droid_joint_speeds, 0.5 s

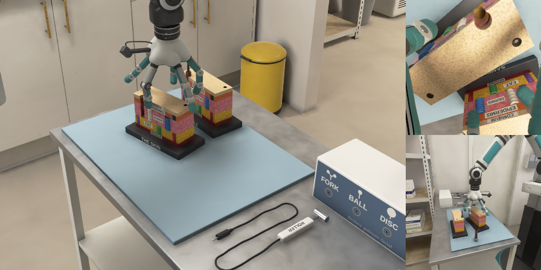R joints 26 38 105 1 37 -18, 534 -227 136, 1 1 -100, 99 -14 1, 118, tips 0 -70 147, 110 -36 132, 38 53 147, -38 53 147, -111 -36 130. Torso joints 821. Base. Camera -431 -963 793, 70 46 -54, 55 -84 0

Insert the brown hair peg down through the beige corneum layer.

[-0.06, -0.09, 0.00, 0.00, 0.10, 0.06, 0.46, 0.000, 0.027, 0.000, 0.000, 0.000, 0.000, -0.021, -0.029, 0.000, 0.022, -0.029, 0.000, 0.000, 0.000, 0.000, 0.000, 0.000, 0.000, 0.000]
